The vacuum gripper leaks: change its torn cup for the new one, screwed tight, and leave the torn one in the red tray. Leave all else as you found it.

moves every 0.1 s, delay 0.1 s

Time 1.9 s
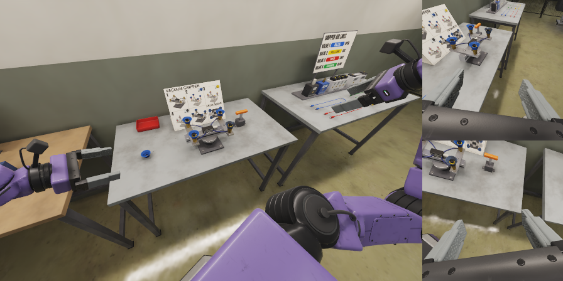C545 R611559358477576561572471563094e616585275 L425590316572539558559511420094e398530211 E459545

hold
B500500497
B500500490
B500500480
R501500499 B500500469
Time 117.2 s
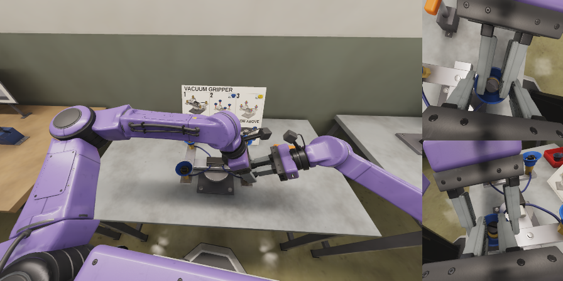C548 R531600309414550506506499600020e633580243 L534604309550587498496500400057e422559312 E509548

R502500499 L502500499
hold
R502500501 L502500500
hold
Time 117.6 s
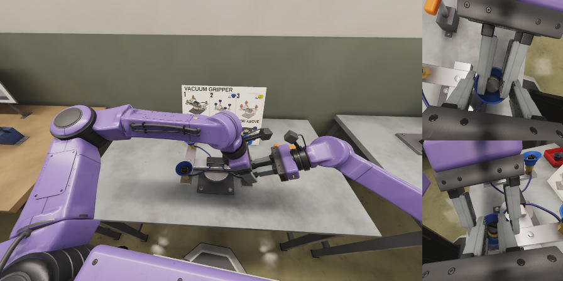C548 R531600309414550506506499600020e633580242 L534604309550587498496500400057e423558312 E509548

R500500502 L501499501
L500499501
R499500501 L499499501
R498500501 L498500501
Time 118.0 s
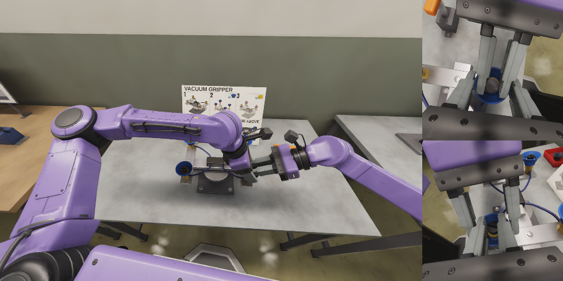C548 R531600309414550506506499600020e633580243 L535604309550587498496500400057e423559313 E509548

R498501500 L498501500
R499501499 L499502499
R500503498 L500503498
L500503499
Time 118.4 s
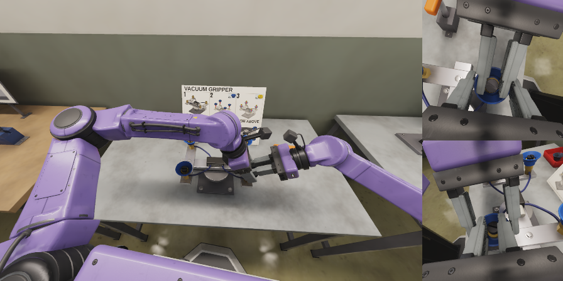C548 R531600310414550506506499600020e633580243 L534604309550586498496500400057e423559312 E509548

R500503499
L500502500
L500501500
hold
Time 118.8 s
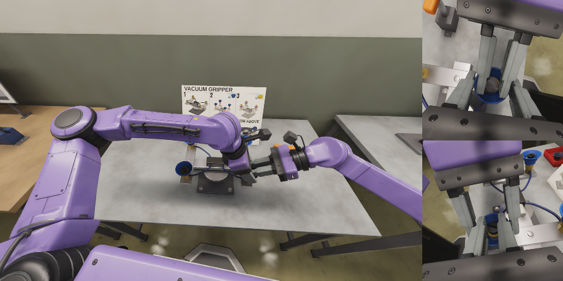C548 R531601309414550506506499600020e633580243 L534605309550586498496500400057e423559313 E509548

hold
R500501500500500500515
R500501500500500500503
R501494500
R505483500
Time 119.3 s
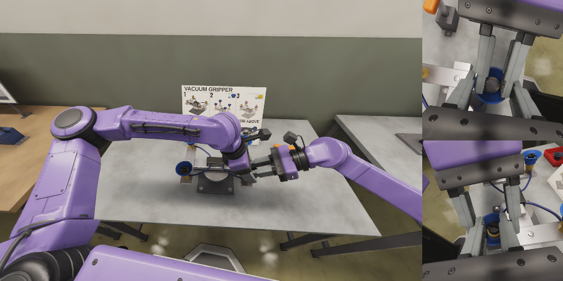C548 R531601309414550506506499600022e633580243 L534605309550586498496500400057e423559313 E509548

R516475503500500497500
R533474508499500493500
R548483520498500484500 L500501500500500500517
R557495535496501473500
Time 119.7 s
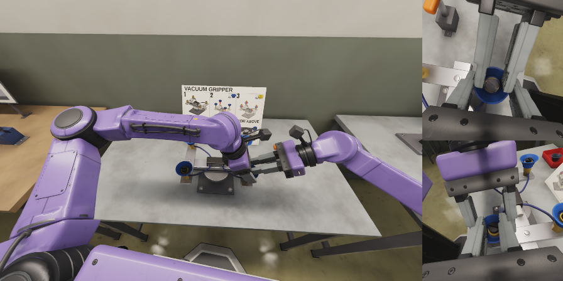C548 R535596310415552506506499600023e633578242 L534605309550586498496500400057e423559313 E509548

R561507548495502463532
R563513556495503457500
R564517558495503455500 L496494501
R565519558496503454500 L491484500
